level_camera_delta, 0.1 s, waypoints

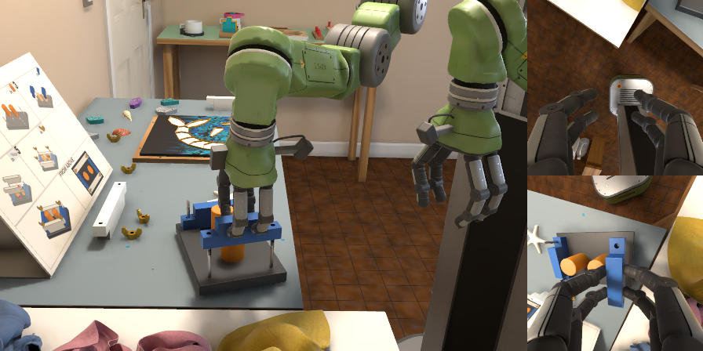R -20 388 712, -8 97 22, 31 24 -92, 17, tips 18 -16 145, 18 17 146, -18 17 146, -18 -16 146. L 280 344 693, 0 100 0, -53 0 85, 51, tips 18 34 147, 18 -34 147, -18 -34 147, -18 34 147. Base. Camera 500, 1 40 91, 100 -3 0

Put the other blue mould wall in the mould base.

R500510500499500499486t500515494i500475488m500474487r500522490 L500500500500500500501t500500500i500500500m500500500r500500500 B500500500
